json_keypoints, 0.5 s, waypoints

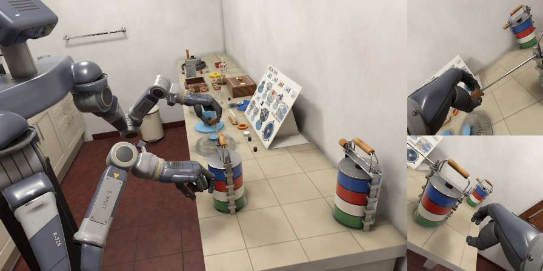R 442 -59 971, 33 7 -94, 92 20 34, 37, tips 15 21 125, 24 73 126, 7 73 126, -10 40 66, -21 40 59. L 470 316 1011, 34 3 -94, -93 -13 -34, 16, tips 15 -32 124, 23 -62 125, 7 -62 125, -10 -43 56, -21 -39 53. Base. Camera 549 -694 1471, -11 88 -46, 99 6 -12
{"right": {"points": [401.9, -67.7, 1083.3, 416.0, -64.5, 960.9, 468.0, -53.3, 980.2], "thumb": [15.5, 21.0, 124.9], "index": [23.9, 72.7, 125.7], "middle": [6.8, 72.6, 125.5], "ring": [-9.9, 40.3, 65.9], "little": [-21.0, 39.6, 59.4]}, "left": {"points": [429.1, 312.7, 1123.6, 453.2, 313.9, 1004.8, 486.4, 318.7, 1016.9], "thumb": [14.9, -31.6, 123.8], "index": [23.5, -62.4, 124.9], "middle": [6.7, -62.1, 125.2], "ring": [-9.9, -42.9, 56.1], "little": [-20.7, -39.3, 53.0]}, "base": [0.0, 0.0, 0.000]}

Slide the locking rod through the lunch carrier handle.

{"right": {"points": [401.6, -67.8, 1083.2, 415.6, -64.5, 960.7, 467.9, -53.2, 980.2], "thumb": [15.9, 20.4, 124.8], "ring": [-10.0, 40.4, 65.8], "little": [-20.6, 39.6, 59.4]}, "left": {"points": [443.7, 221.6, 1123.7, 474.6, 223.7, 1007.3, 494.2, 226.5, 1014.5], "thumb": [16.8, -47.7, 118.8], "index": [22.8, -54.1, 122.3], "middle": [6.0, -53.2, 121.2], "ring": [-10.0, -43.1, 55.6], "little": [-20.1, -39.3, 53.5]}, "base": [0.1, 0.1, 0.000]}
